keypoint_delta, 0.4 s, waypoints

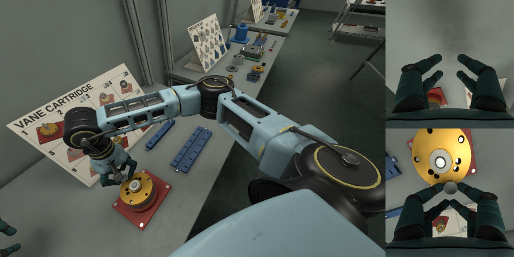R -224 458 203, 1 100 -1, -76 0 -64, 22, tips 18 -18 131, 19 21 131, -19 7 130, -19 -8 130. L -447 449 18, 0 100 0, -73 0 68, 27, tips 19 22 131, 19 -22 131, -19 -22 131, -19 22 131. Base. Camera 574, 0 76 65, 100 0 0

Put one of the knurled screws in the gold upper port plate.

R500500500508500507493500493t500496500i500504500m500514501r500486501 L500500500497500503503500497t500500500i500500500m500500500r500500500 B500500500
